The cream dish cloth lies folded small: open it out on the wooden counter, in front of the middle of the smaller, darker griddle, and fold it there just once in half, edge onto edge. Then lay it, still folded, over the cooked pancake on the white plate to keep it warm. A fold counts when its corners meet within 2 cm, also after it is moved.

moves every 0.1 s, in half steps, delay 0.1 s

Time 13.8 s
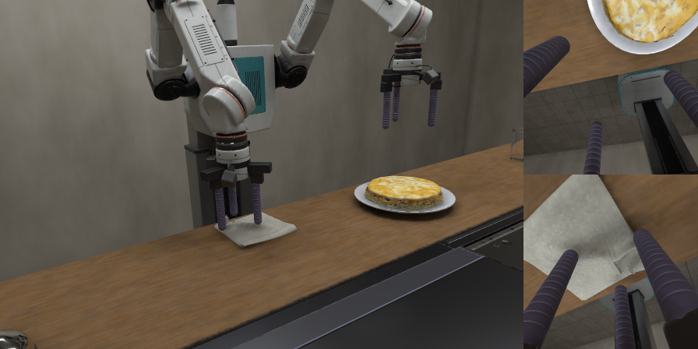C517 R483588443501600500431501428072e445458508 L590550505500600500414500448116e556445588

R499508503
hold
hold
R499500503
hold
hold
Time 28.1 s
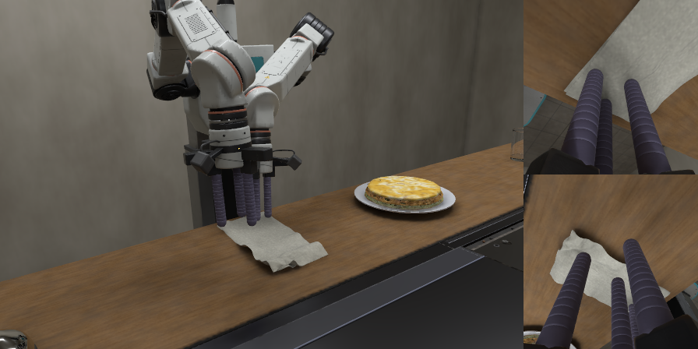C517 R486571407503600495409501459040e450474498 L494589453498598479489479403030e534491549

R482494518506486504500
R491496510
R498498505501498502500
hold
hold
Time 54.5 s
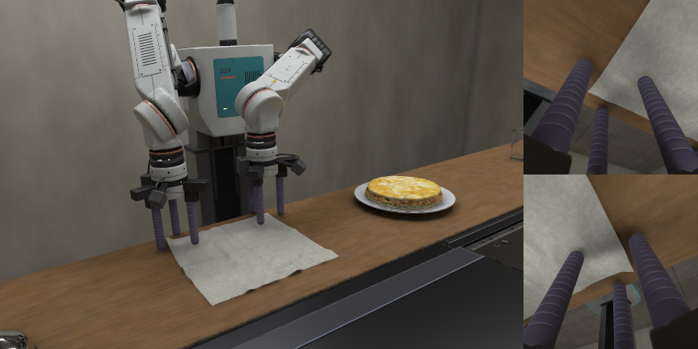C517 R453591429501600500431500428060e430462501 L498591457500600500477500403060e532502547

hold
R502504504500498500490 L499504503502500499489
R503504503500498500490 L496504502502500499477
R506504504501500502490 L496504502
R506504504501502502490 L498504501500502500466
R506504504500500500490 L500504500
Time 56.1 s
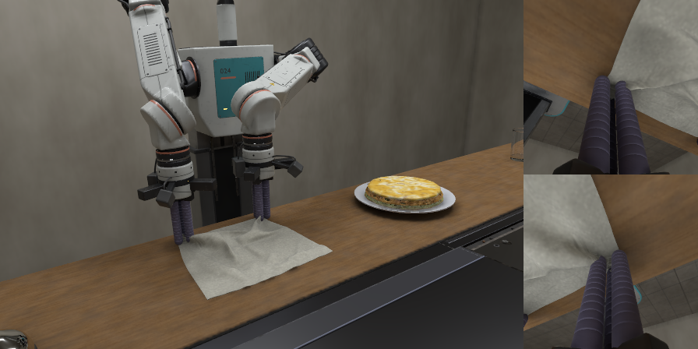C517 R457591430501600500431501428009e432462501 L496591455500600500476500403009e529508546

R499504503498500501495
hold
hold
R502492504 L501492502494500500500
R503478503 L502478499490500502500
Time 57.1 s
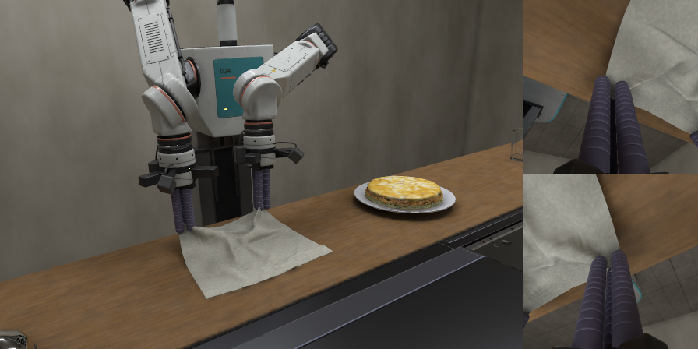C517 R458584430500600500431500428009e432458504 L496583453499599489476489403009e537497548

R510436492 L508446492468502502500
R510428492501502502500 L508434494465502504500
R508426492500504500500 L508428494465504504500e543444534
R508426492 L508426492467504503500e535452533
R507424491500502500500 L507426491469502504500e527454532
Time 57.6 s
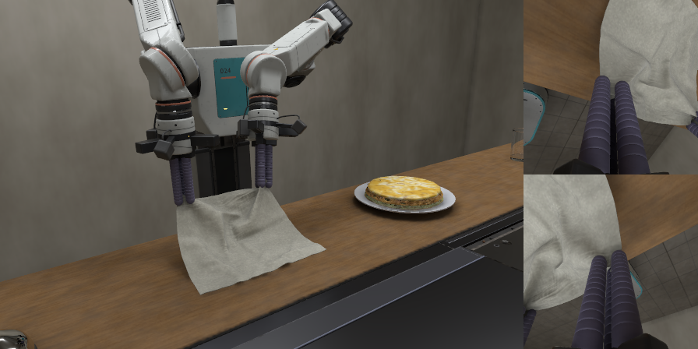C517 R460567427500600500429500430009e431453509 L498569451495592461475461411009e549481556

R507422491 L507420491475500502500e516460528
R507418491 L507414491483500501500e510468524
R506416493 L510410492486500502500e508472520
R507420495 L508414492487500501500e508476520
R506438498 L507430495489500500500e505484513
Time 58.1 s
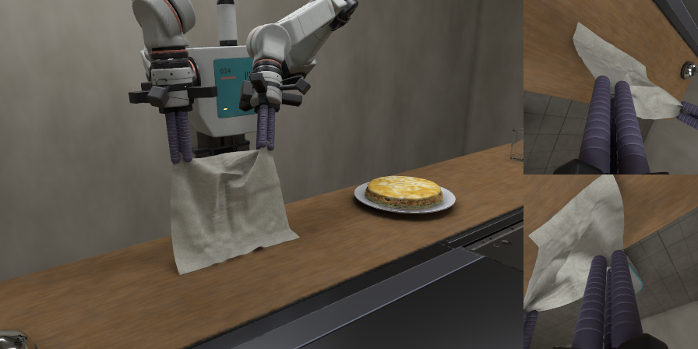C517 R461545424501600500428500430009e430449513 L499546447493581442475443422009e554468565

R503458497 L505452496492500501500
R502478499 L502476499
hold
hold
hold
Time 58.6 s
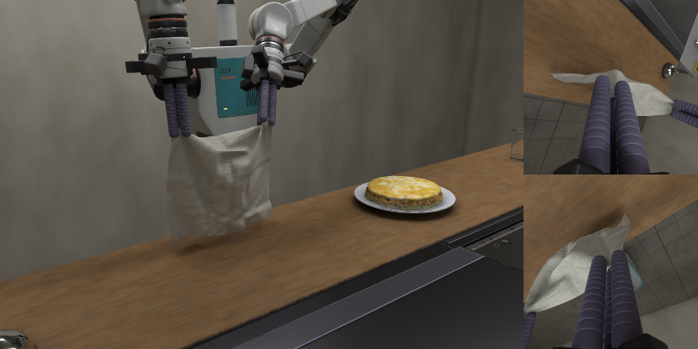C517 R462535422500600500428500430009e430448514 L500535446492578438476438425009e555464568

hold
hold
hold
hold
R490496522 L488496522506500500500
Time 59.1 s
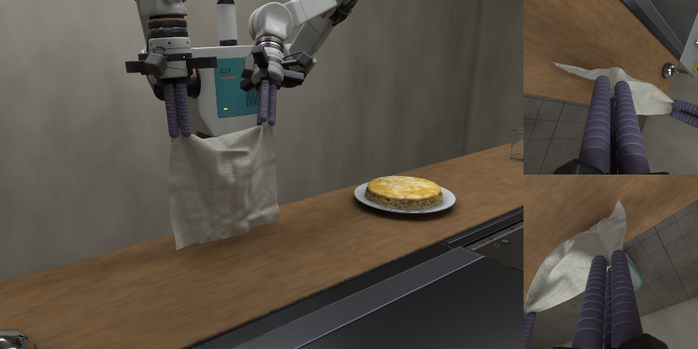C517 R462535423500600500428500430009e430447514 L500535446492578438476438425009e555464568

R477492542500502500500 L475492543513502499500
R466488558 L466488560517504499500e497494503
R462490564500502500500 L462490566522504500500e496498500
R465496560 L463498563522502500500e490498498
R469504554 L466508558520502500500e488498496
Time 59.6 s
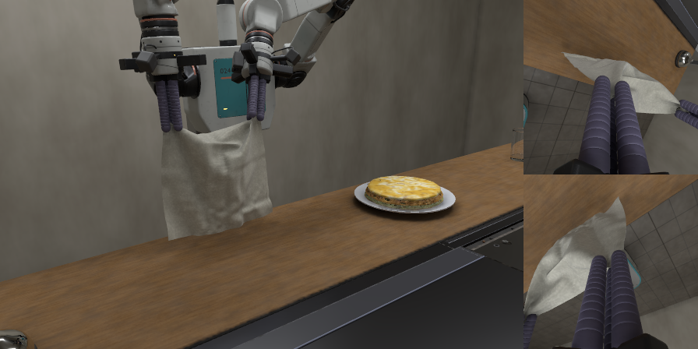C517 R456534433501600499427500431009e424440524 L493534457491585448474448419009e554461570

R478520540 L478522540515500500500e489506489
R488534524 L491534519511500500500
R503542501 L505544496
R515546479 L516546476500500500500
R523548467 L525548466495500498500e503534475
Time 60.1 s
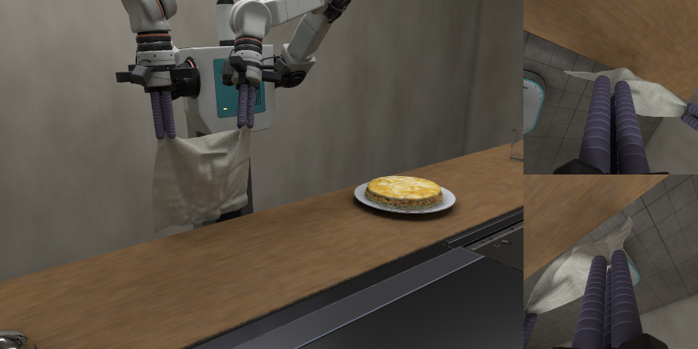C517 R451541442500600500427500431009e421437528 L489541465492591459473458413009e552462568

R526548463 L528550462490500498500e506536478
R528548462 L528548462488498498500e504534479
R529546460 L528546462488498498500e504536479
R528544458 L528544458488500498500
R530544457 L531544455488500498500
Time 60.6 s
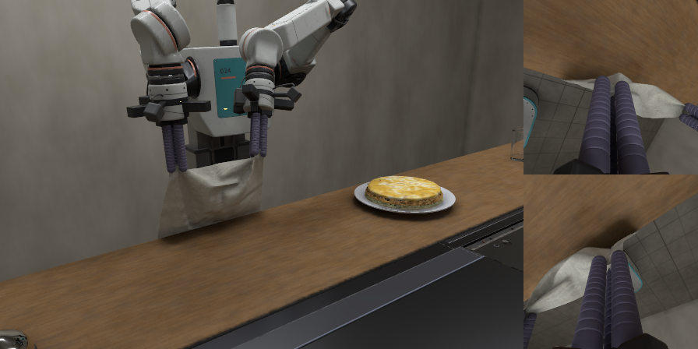C517 R458555430500600501427500431009e428447514 L496555454493588453473453416009e553471563

R531542455 L531542455487498499500
R530540453 L531540455485498500500e500540480
R532536452 L533536454484500498500e500542480
R534534451 L535534453484500498500e496542480
R533530454496500500500 L532530452484498498500e494542481
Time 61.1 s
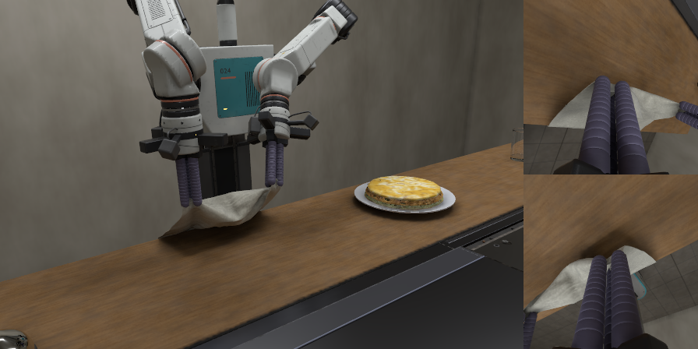C517 R466567416500600501427501431009e436462502 L504568440494582443473443422009e552480557

R531526455493500499500 L531526455484498498500
R531520455492500497500 L532520456484498498500
R530518457490500496500 L530516457483498496500
R527514461490500498500 L526514463484500498500
R522510469492500497500 L521510472487500499500e495534487
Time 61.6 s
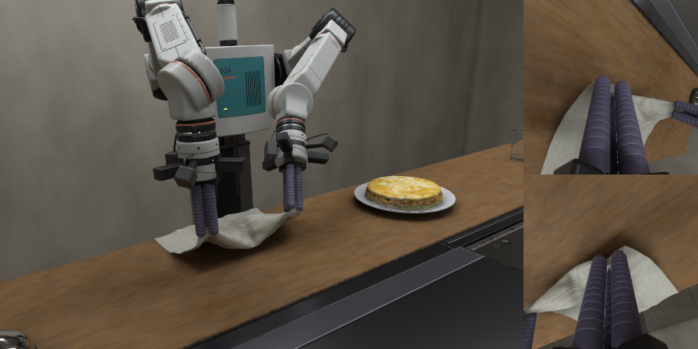C517 R475575402502600496427498431009e442478494 L513575426497573431473433431008e549489553

R514504486 L514502486e501528491
R504498498 L504500498
R500496504
hold
hold
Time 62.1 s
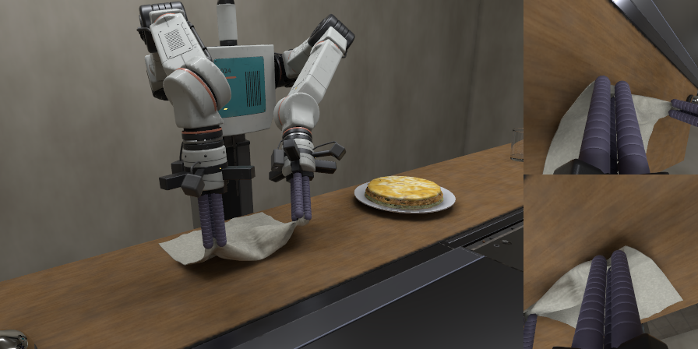C517 R478577398503600492427497432009e444483492 L515577421497569427472429435008e549492552

hold
R496490510501496502500 L492488518502496506500
R491478519503490503500 L485476532506492510500
R486470528505486502500 L478468542511490511500
R482470534506484504500 L471470549515492511500
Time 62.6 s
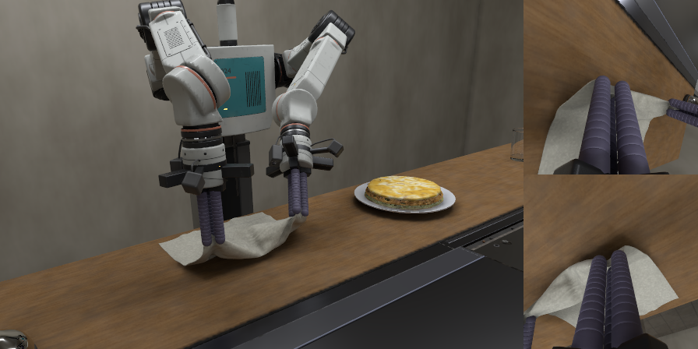C517 R477575399502600494430497429009e443481493 L514575424497570429477430432008e549489553

R476478540508490503500 L464482554516496508500e512488508
R471486545508498503500 L461496557519500505500e510498504
R469498545505500502500 L464512554520500502500e504508498
R469510545 L468522548522500502500
R472520542 L476524536528500499500
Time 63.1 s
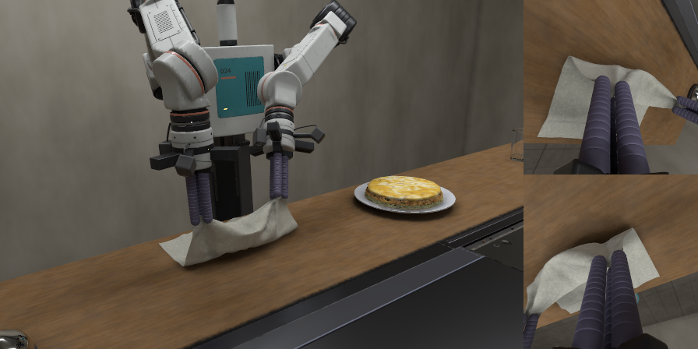C517 R470571409500600499435500424009e438470497 L505572438495581441484441421008e551483556

R475524539 L485518526532500499500
R478526535 L488518522534500499500
R479526533 L486520523536502498500
R482524529 L484522524535500496500
R483524527 L484524524533500497500
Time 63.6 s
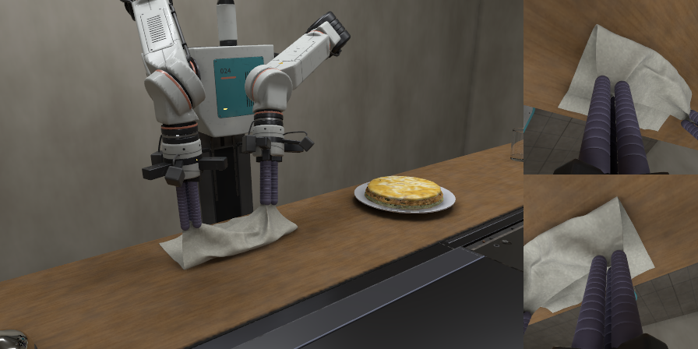C517 R463578419500600500435500424009e434464500 L500579445496595468483468407008e545492551

R486522523 L485526526531500496500
R487522521 L485526526529500497500e427572476
R490518517 L484516520520502496500e446576484
R492514516 L493508514510502498500e474572489
R495508513e502508495 L506506510506498498500e487556495
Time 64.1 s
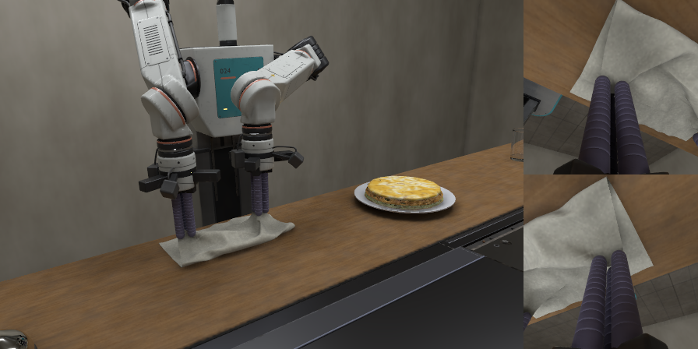C517 R459586425500600500435500424009e432463501 L494586451499600496481495402008e530508546

R499502509 Le488530496
hold
hold
hold
hold
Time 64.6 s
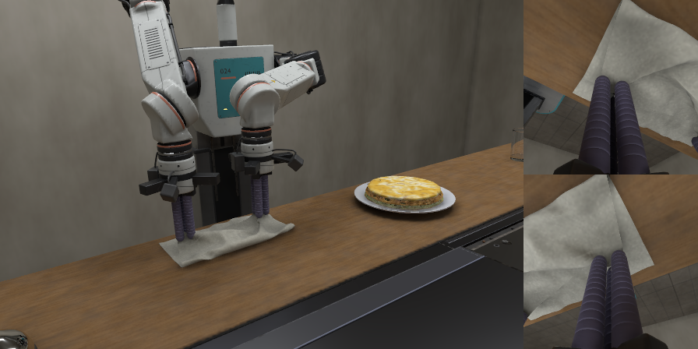C517 R458587426500600500435500424009e432462501 L495587451500600498482498402008e529514545

hold
hold
L500496504
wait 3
R501498497 L507498501498500501500
R502500490 L511500500496500500500
R502504490 L511504500494500500500
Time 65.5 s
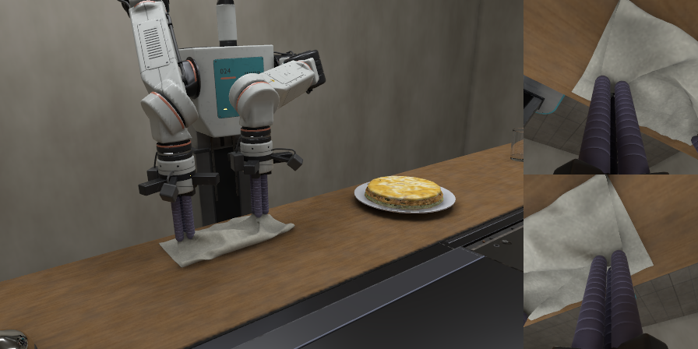C517 R458587426500600500435500424009e432463501 L495587451500600498482498402008e530514545

R504504494 L509506501
R502506499 L503506503
R499508503 L500508504
hold
L502498506498500501500
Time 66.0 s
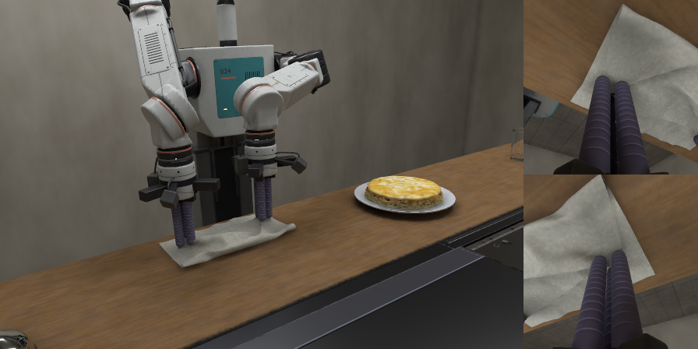C517 R459589424500600500435500424009e433465499 L497589450499600495482495402008e532514545

R500496504 L502496506
hold
hold
hold
R501504502 L500504504498500501500
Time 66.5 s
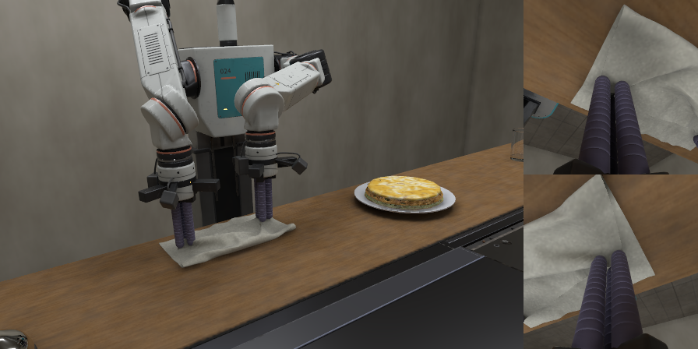C517 R458589424500600500435500424009e433465499 L497589450499600495482494402008e534514546

R499508503500502500510 L500508506498500501510
R496504506500500500508 L502504510500500500508
R490500506500500500516 L499498513502500499516
R486500508501500502500 L498496516504500500500
R484500509501500502516 L499496518506500500516
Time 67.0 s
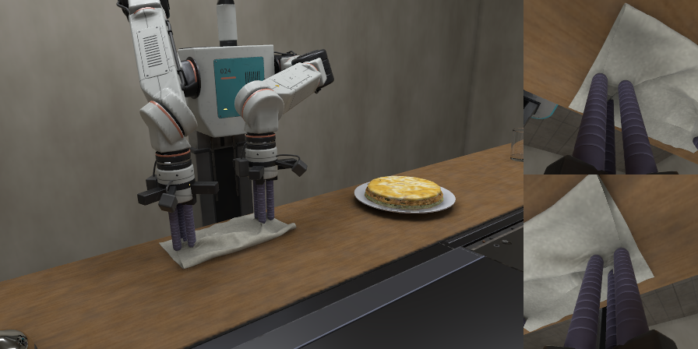C517 R457591424500600500435500424017e432466499 L497590452499600495482495402017e535514546

R486500508 L501498517506500498500
R486500508501500502508 L499498518504500500508
R486500508 L499496518
R486500508498500501508 L501496517502500499507e508508503
R484500509 L501498517
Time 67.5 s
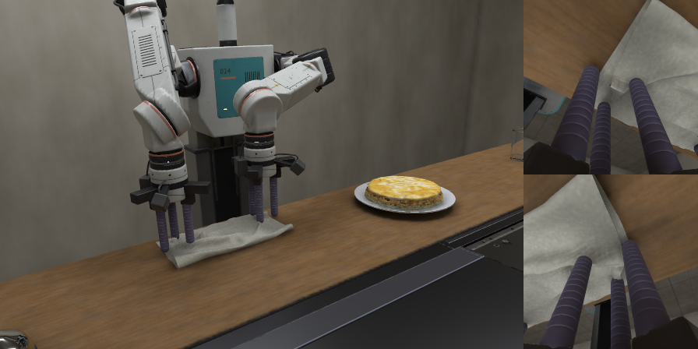C517 R454591426499600501435500424040e431464499 L496590455499600499482499402041e536513546

R484500509501500502508 L499500518500500500508
R484500509 L500498515
R486500508500500500500 L500496515
hold
hold
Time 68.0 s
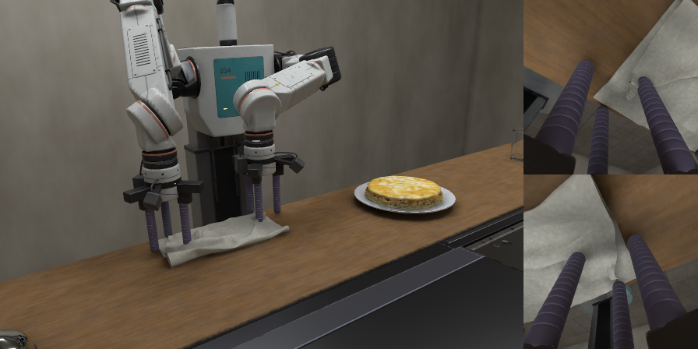C517 R450591427499600500435500424056e428463500 L496590459500600499482499402056e541512547

hold
hold
L502498504
R499490503 L502490504
R499476503 L502474504
R502464504 L502462504
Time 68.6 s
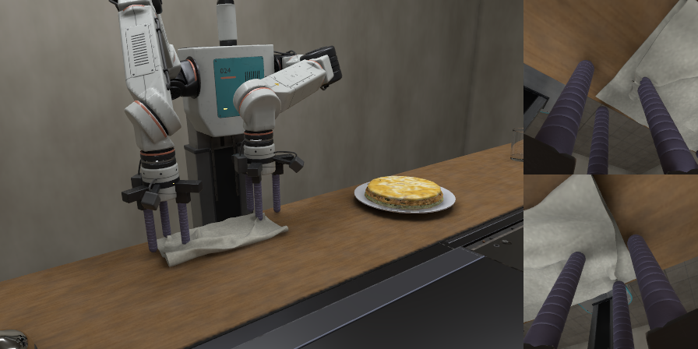C517 R449590427499600500435500424056e428462500 L496589459500600499482499402056e541511547

R502460504 L500460504
R500470504 L500472504
R499484503 L499486503
hold
hold
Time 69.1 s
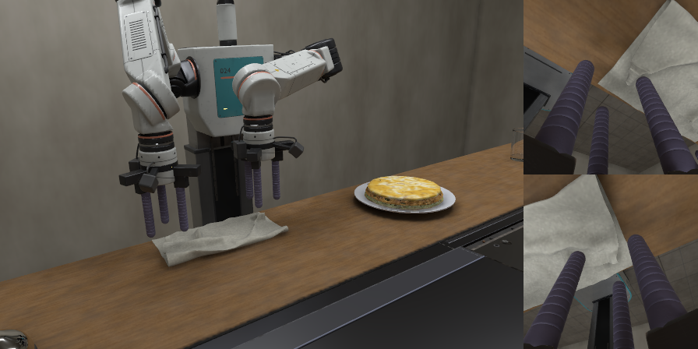C517 R449583427499600500435500424056e427458503 L496582459500600499482499402056e541507547

hold
hold
R503498501500502500500 L501498502498506501500
R504498500502504499500 L502498499497512499500
R504498500501504497500 L500498496496518500500e497518497
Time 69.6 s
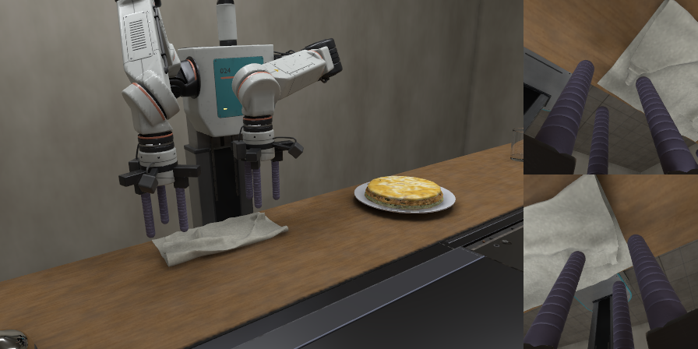C517 R449583427499600500435500424056e427459503 L496582459500600499480499402056e541507547

R504496498501506497500 L497498493494524500503
R506496498503508497500 L499498492493528499500
R508496499502510495503 L498496490490532498504
R510496498502510495500 L497498488491532499500
R511496495504510494500 L497498488491532499500
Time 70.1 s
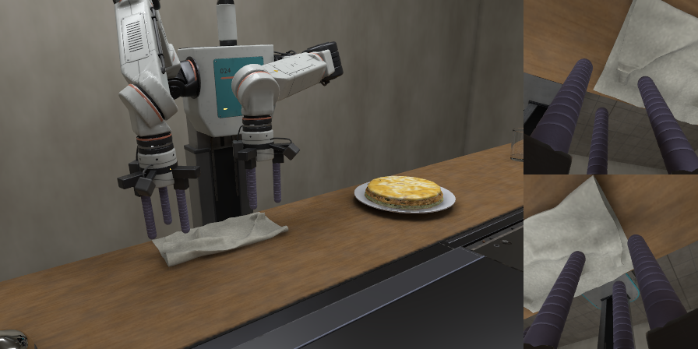C517 R451583426502600503430504429056e427460502 L496582456500600493457494410060e543509547

R511498495504512494500 L497498488491534499500e499518498
R509498496504514494500 L500498489491534499500e504522498
R509496496504514494500 L500498489491532499503
R511496495504512494500 L498496490491532499500
R511496495504512494500 L496498491491532499500
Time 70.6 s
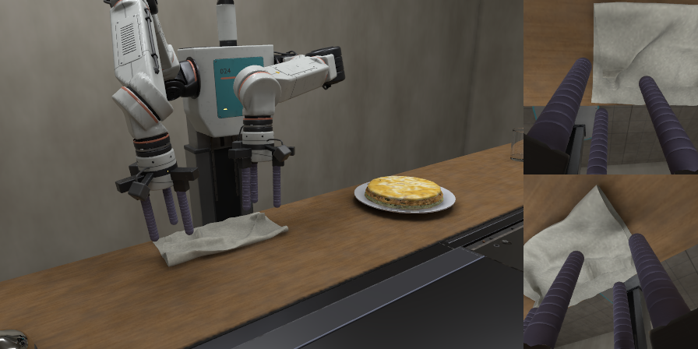C517 R454583424509599506422510438059e425463499 L495582452497599486431488429063e545511548

R509496496504512494503 L497498488490532498500
R508496494503512492500 L499498487490534498500
R509498496504512494500 L497498488491534499503e500522500
R511496495502512495500 L497498488491532499500e497522497
R513496495502514495500 L500498489491532499500e499520498
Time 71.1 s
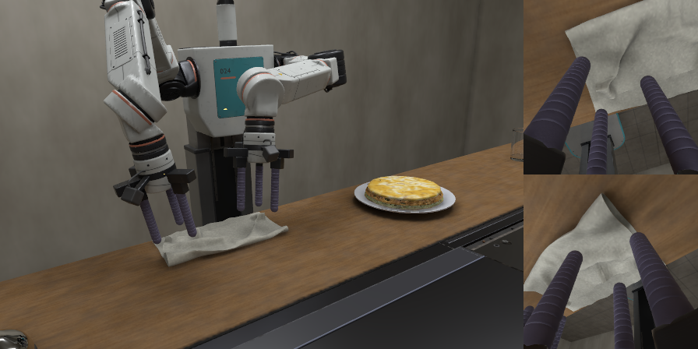C517 R456583422515598509416518448062e424466497 L494582448493598479412484456066e546514548

R510496498504512494500 L500496489491532499500e497518499
R508498499504510494503 L498498490491532499500e495516498
R507496497502510495500 L497498488491532499500e493520499
R506496498502508495500 L498498490491532499503
R504498500501506497500 L500498494493526499500
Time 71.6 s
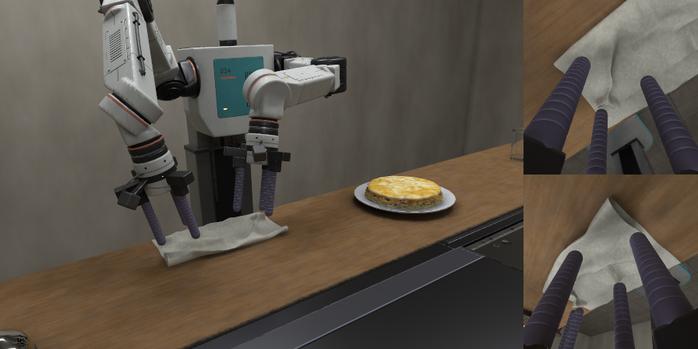C517 R459582420522597510412524459063e423468496 L493582444486596475402482487066e547518548

R504498500501506497500 L500498496495520498500
R504496500 L498496496496512500500
R503496501500502500500 L500496500498506501500
hold
hold
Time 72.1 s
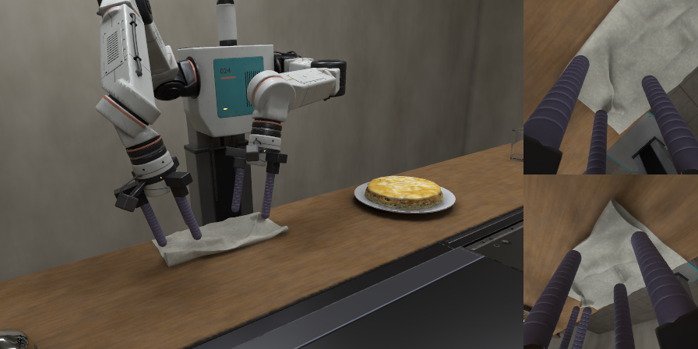C517 R460582419524597510411526463065e422469495 L493582442482595474402483504069e547520548

hold
L499498503
hold
hold
hold
R499510507 L502510504
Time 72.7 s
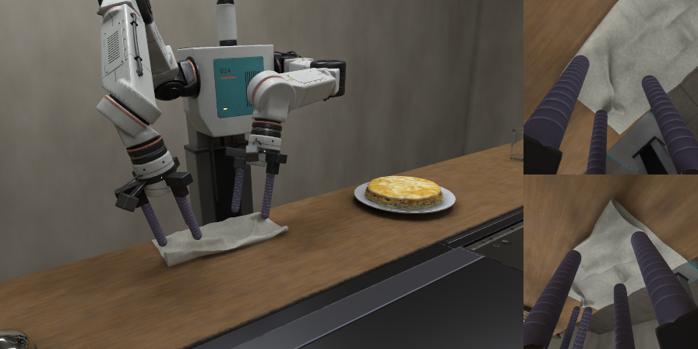C517 R460582419524597510411526463065e422469495 L493582442482595474402483505069e546520548

R496520510 L502522504
R494522511 L502522504
R493518514 L500516504497502499500
R494516516 L500514504
R495514513 L502512504
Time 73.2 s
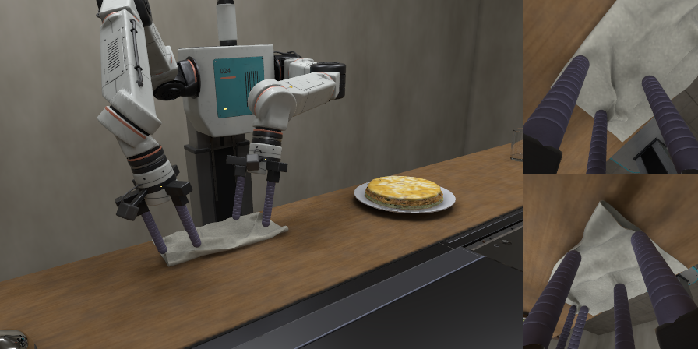C517 R459588421524597510411526463065e422470495 L493587442482595474402483505069e547522548

R495508509
hold
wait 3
R501498502
hold
hold
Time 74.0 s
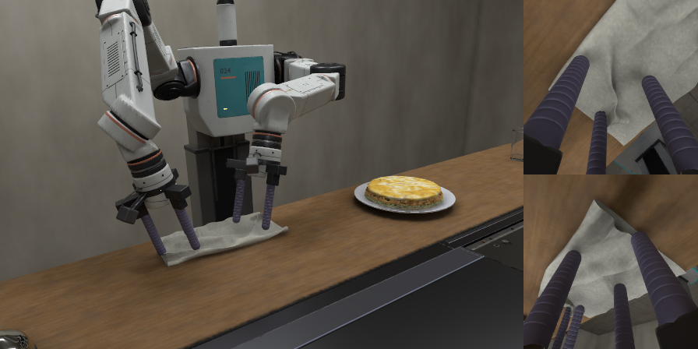C517 R458589422524597510411526463065e421470495 L493589442483595473401484506069e546522548

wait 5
R500500504500498500506
R498500505502496499511
R499500507502494499500
R497500508500492500511
R496502510500490500500
R496502510500490500505
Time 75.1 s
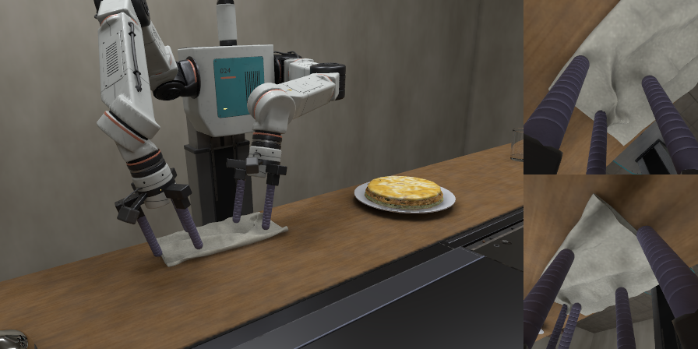C517 R457589423523597511412526459083e420470495 L493589442483595473402484506069e546522548

R498502510500492500500
R498502510500492500507
R496502510500492500500
R496502510500492500500
R498502510502494499500
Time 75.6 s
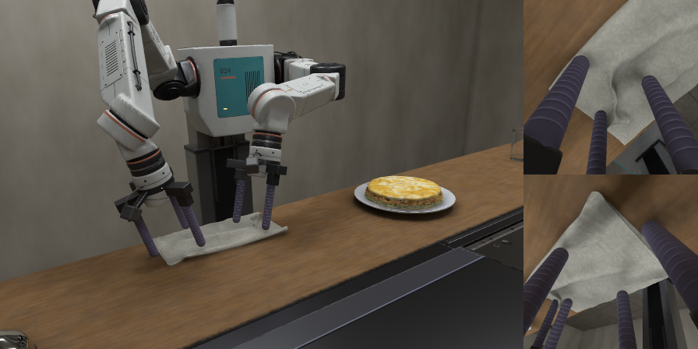C517 R456589425522597513416526452093e419470495 L493589442483595473402484506068e546522548

R499502509502494499500
R499502507500496500500
hold
hold
hold
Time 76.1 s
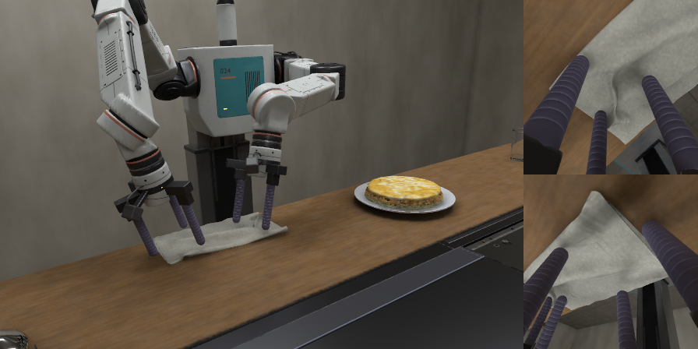C517 R456589426522597514418526449094e419470495 L493589442483595473402484506069e546522548

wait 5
R496498512506500504500 L496500510505500507500
R491494519512500508500 L491498519508500514500
R487492525517500510500 L487496525510500520500
R483492533520500511500 L483494531513500521500
R479494539514500507500 L478496540509500516500
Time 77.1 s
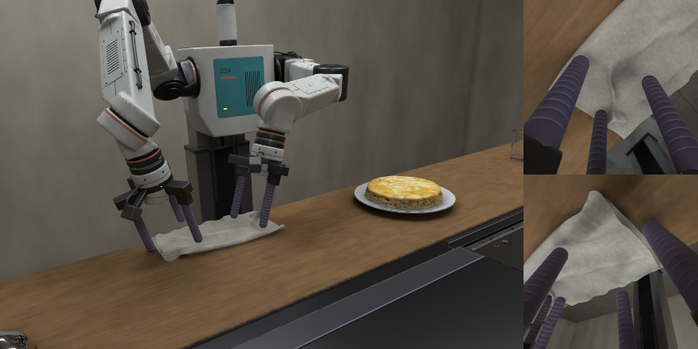C517 R453587430516596523416526452094e421470495 L491588445474594479404474504069e548523549

R475498543 L474500546504500509500e527514508
R473500548 L471502549e526514511
R472500546 L471502549e524506510
R476500540 L475502545503500501500e519502509
R482500534 L481502536
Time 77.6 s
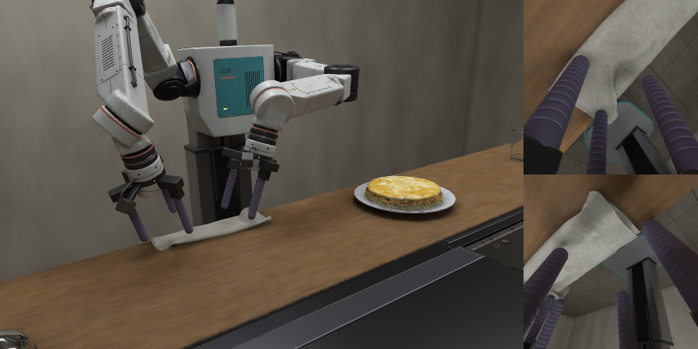C517 R447587441515595526416526453094e417465498 L484587457469593481405469503069e557524551

R489500520 L488502522
hold
hold
hold
hold
hold
